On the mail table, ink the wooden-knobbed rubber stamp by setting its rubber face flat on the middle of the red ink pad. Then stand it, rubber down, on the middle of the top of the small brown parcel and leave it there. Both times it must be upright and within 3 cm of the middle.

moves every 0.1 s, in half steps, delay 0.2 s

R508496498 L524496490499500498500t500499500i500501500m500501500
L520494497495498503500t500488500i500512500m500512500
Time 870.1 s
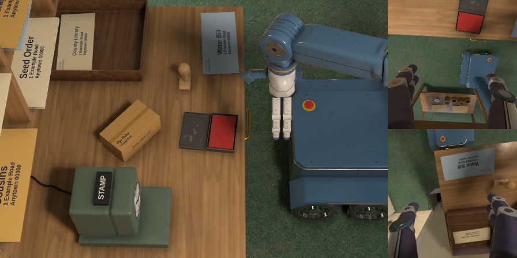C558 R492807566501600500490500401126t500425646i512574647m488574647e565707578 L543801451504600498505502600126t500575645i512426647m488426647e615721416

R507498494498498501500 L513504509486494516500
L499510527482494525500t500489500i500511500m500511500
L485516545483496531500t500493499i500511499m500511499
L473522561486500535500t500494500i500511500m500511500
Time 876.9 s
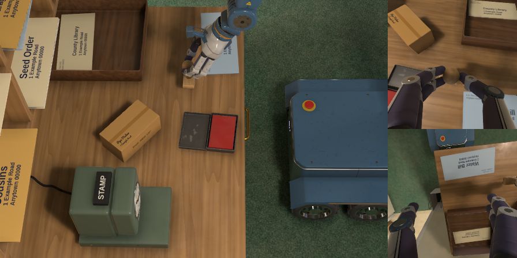C558 R492807565502600499490499400126t500425646i512574647m488574647e566707578 L491832506444583498496499600023t500520645i512480647m488480646e557706508

L554500405498494501500
L554502407
L555504409498494501500
L548512421498494501500
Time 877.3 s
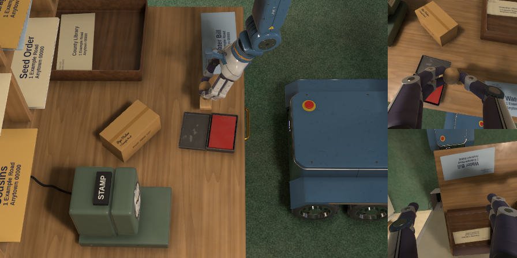C558 R492807565502600499490499400126t500425646i512574647m488574647e566707578 L504830484444583497492499600023t500520645i512480646m488481646e559701483

L537522437498494499500
L523526461
L512520482
L507510494
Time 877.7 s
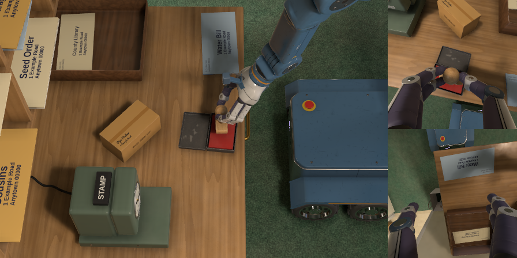C558 R492807565501600499490499400126t500425646i512574647m488574647e566707578 L512833470444583494489499599023t500520645i512480646m488481646e566706456

hold
hold
hold
hold
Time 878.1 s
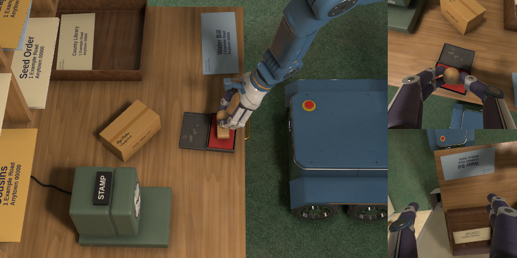C558 R492807565502600499490499400126t500425646i512574647m488574647e566707578 L513836469445583494489500599023t500520645i512480646m488481646e566709454

hold
L503496495
hold
hold
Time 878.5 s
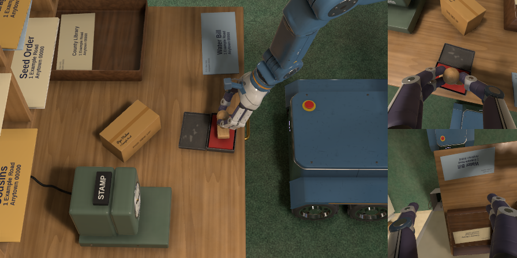C558 R492807565502600499490499400126t500425646i512574647m488574647e566707578 L513836469445583494489500599023t500520645i512480646m488481646e565709454

L505498495
hold
hold
L503504497
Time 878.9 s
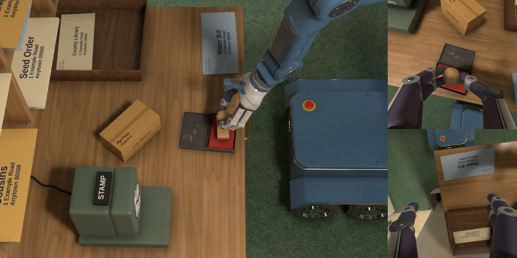C558 R492807565501600499490499400126t500425646i512574647m488574647e566707578 L513836469445583494489500599023t500520645i512480646m488481646e566709454

L505510497501500502500
L505512497
L505510495
L503506497
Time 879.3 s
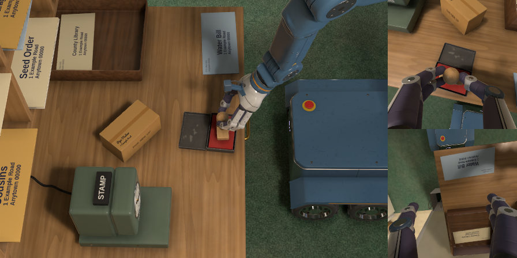C558 R492807565501600499490499400126t500425646i512574647m488574647e566707578 L513837469444583494489500599023t500520645i512480646m488481646e565710454

hold
L505502497
hold
hold
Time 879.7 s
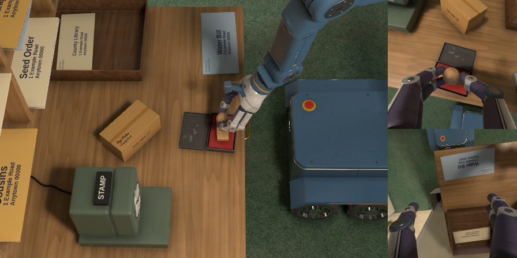C558 R492807565501600499490499400126t500425646i512574647m488574647e566707578 L513838469444582494489500599022t500520645i512480646m488481646e564711455

L505500497
hold
hold
L505488497502498499500
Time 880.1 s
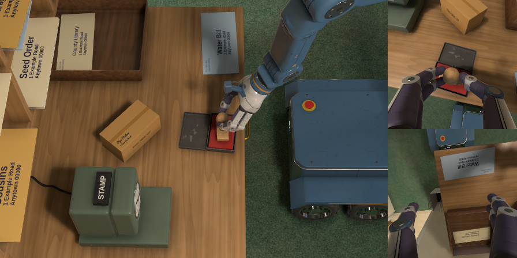C558 R492807565501600499490499400126t500425646i512574647m488574647e566707578 L513838469444582494489500599022t500520645i512480646m488481646e564711455

L505470497502496499500
L501442496500490500500
L493422496499484498500
L468422498499480498500
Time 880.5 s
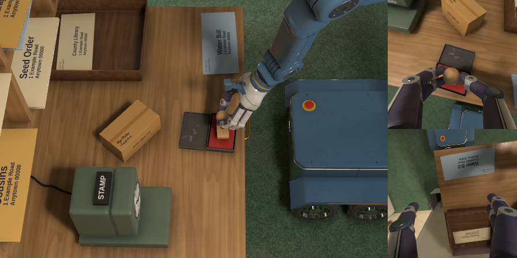C558 R492807565502600499490499400126t500425646i512574647m488574647e566707578 L512834469444583493487499599022t500520645i512480646m488481646e566709454

L442434499500478500500
L419460499498476501500
L413486498498474499500
L417500499499476498500
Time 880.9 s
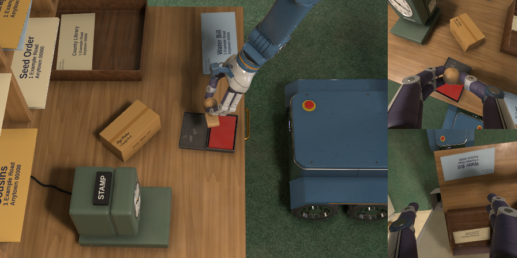C558 R492807565501600499490499400126t500425646i512574647m488574647e566707578 L505820468446583486474499597022t500520645i512480646m488481646e570697461

L421502500500480500500
L423502499500480500500
L425500499500480500500
L421500500501478502500
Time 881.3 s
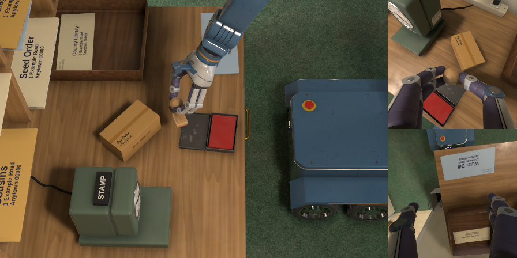C558 R492807565502600499490499400126t500425646i512574647m488574647e566707578 L482819468451584475455501589022t500520645i512480646m488481646e561699478

L419502499499476502500
L423508499498476501500
L444518500500478500500
L473528501500482500500
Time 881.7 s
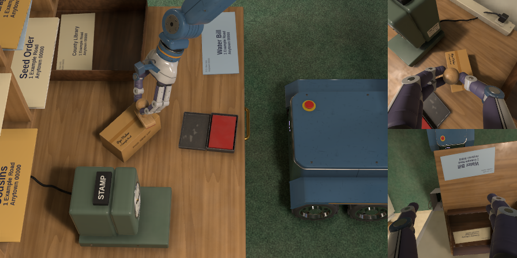C558 R492807565501600499490499400126t500425646i512574647m488574647e566707578 L462819468456583467441501581022t500520645i512480646m488481646e553712487

L499528498500488500500
L512518497500494500500
L514506496
L517502495
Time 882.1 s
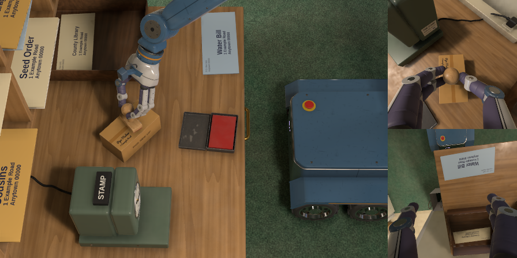C558 R492807565501600499490499400126t500425646i512574647m488574647e566707578 L454824469461584463433501574022t500520645i512480646m488481646e549727491

L517500495
hold
hold
hold
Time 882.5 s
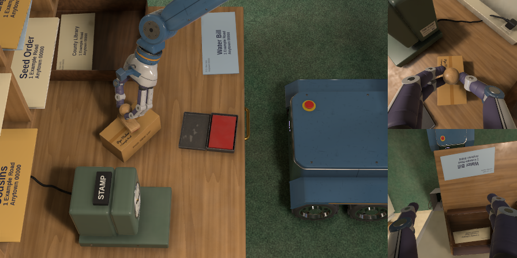C558 R492807565501600499490499400126t500425646i512574647m488574647e566706578 L453824468460584463432500574022t500520645i512480646m488481646e549729491

hold
L524506498
hold
hold
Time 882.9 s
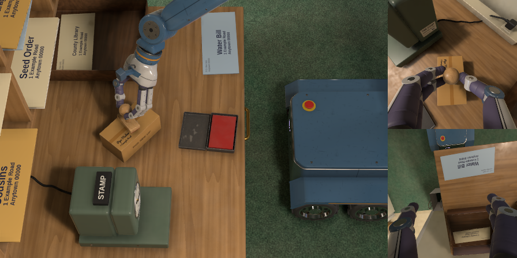C558 R492807565501600499490499400126t500425646i512574647m488574647e566707578 L453824468460584463432500574022t500520645i512480646m488481646e549729491

L522504498
hold
hold
L521506501498498501500
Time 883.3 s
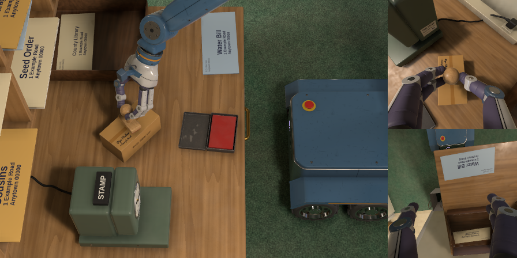C558 R492807565501600499490499400126t500425646i512574647m488574647e566707578 L453825468460584463432500574022t500520645i512480646m488481646e549728491

L519510501497500503500
L517508502
L516504500
L518504497
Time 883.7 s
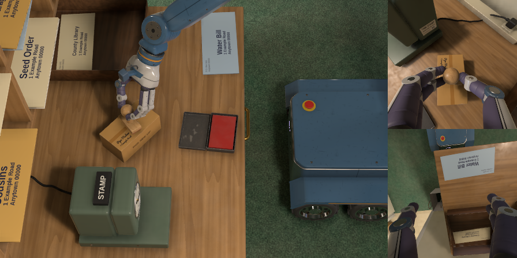C558 R492807565501600499490499400126t500425646i512574647m488574647e566707578 L454826469459583462433500574022t500520645i512480646m488481646e549729491

L518506497
L518508497
L518498497
Li500510496
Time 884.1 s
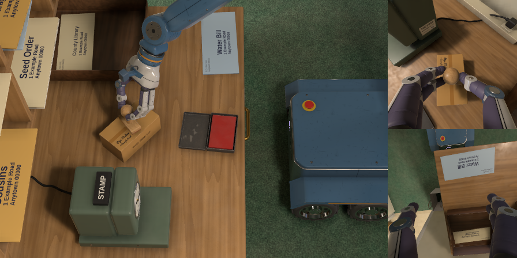C558 R492807565501600499490499400126t500425646i512574647m488574647e566707578 L453827469458583462433500574022t500520645i512480646m488481646e549729492

hold
hold
hold
hold
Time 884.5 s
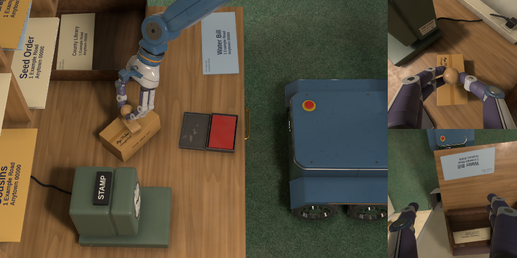C558 R492807565502600499490499400126t500425646i512574647m488574647e566707578 L454826469459583462433500574022t500520645i512480646m488481646e549729492

Lt500495499i500505499m500504499
Lt500499500i500500501m500501500
Lt500502500i500498500m500498500
L518502497t500504500i500496500m500496500
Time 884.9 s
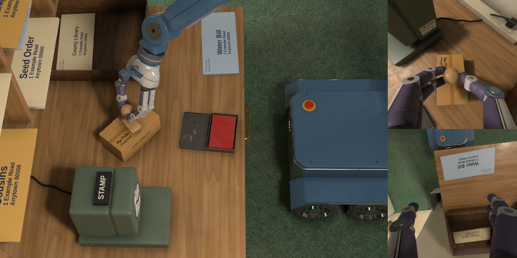C558 R492807565502600499490499400126t500425646i512574647m488574647e566707578 L454826469459583462433500574023t500520645i512480646m488481646e549729492

Lt500509500i500492500m500491500
Lt500509500i500491500m500491500
Lt500506500i500494500m500494500
Li500498500
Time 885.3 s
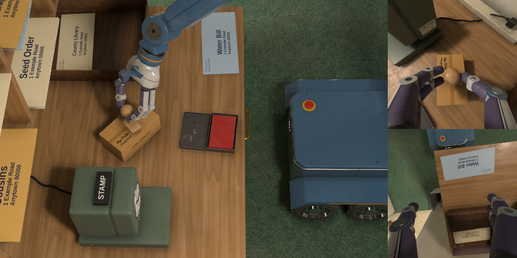C558 R492807565501600499490499400126t500425646i512574647m488574647e566707578 L454827469459583462433500574035t500527645i512474647m488475646e549729492

L519490501
L522474507498498501500
L533452514
L547428521
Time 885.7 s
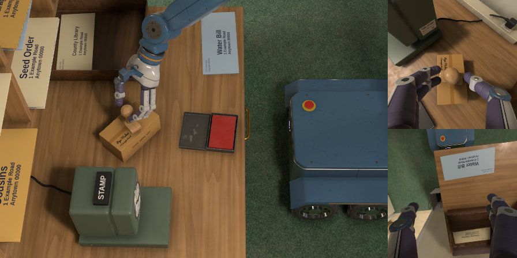C558 R492807565502600499490499400126t500425646i512574647m488574647e566707578 L454826469459583462433500574043t500531645i512470647m488471646e549728492

L549414520
L541414514
L533430508500500500500
L523452502
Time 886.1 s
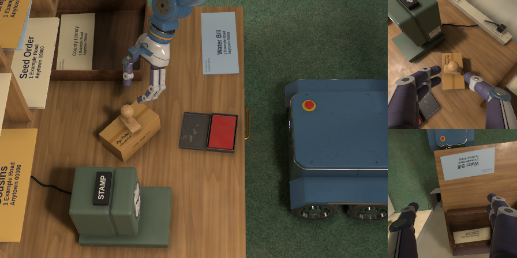C558 R492807565502600499490499400126t500425646i512574647m488574647e566707578 L461810474458583462432500574043t500531645i512471647m488471646e553712494

L514476498
L510490497
hold
hold
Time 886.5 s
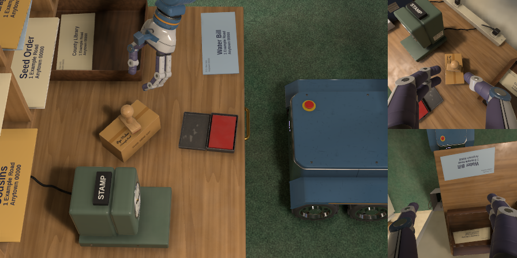C558 R492807565502600499490499400126t500425646i512574647m488574647e566707578 L465802475459583462433500574043t500531645i512471647m488471646e558702495

hold
hold
L504498499
L502496499
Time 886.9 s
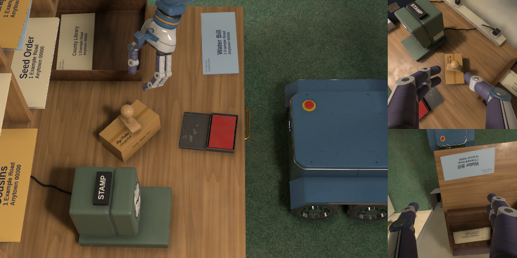C558 R492807565502600499490499400126t500425646i512574647m488574647e566707578 L465801475459583462433500574043t500531645i512471647m488471646e558701495

hold
hold
hold
hold
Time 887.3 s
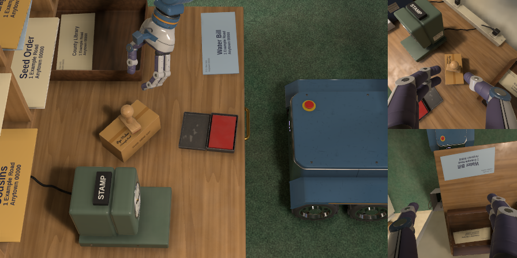C558 R492807565502600499490499400126t500425646i512574647m488574647e566707578 L464801475459583462432500574043t500531645i512471647m488471646e558702495

hold
hold
hold
hold
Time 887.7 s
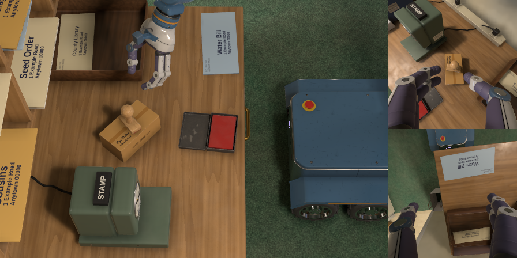C558 R492807565502600499490499400126t500425646i512574647m488574647e566707578 L464801475459583462432500574043t500531645i512471647m488471646e558702495

hold
hold
hold
hold
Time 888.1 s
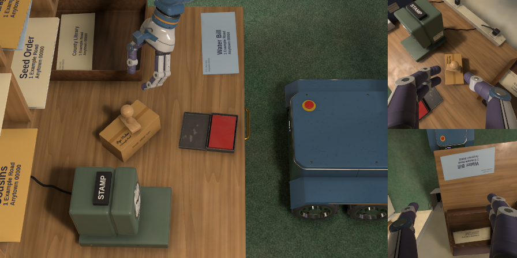C558 R492807565501600499490499400126t500425646i512574647m488574647e566707578 L464801475459583462432500574043t500531645i512471647m488471646e558702495

hold
hold
hold
hold
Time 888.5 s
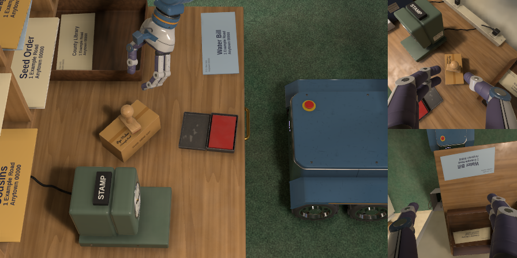C558 R492807565501600499490499400126t500425646i512574647m488574647e566707578 L464801475459583462432500574043t500531645i512471647m488471646e558702495

done
